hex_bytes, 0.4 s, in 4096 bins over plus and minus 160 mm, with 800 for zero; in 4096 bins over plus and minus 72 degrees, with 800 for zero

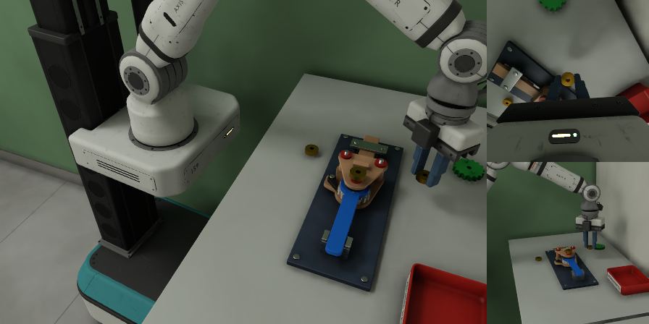R 306 495 546, 0 100 0, 44 0 -90, 25. Base. Camera 562, -1 65 76, 100 1 0

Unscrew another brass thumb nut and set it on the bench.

80B809A068057FABA3FFF800800800
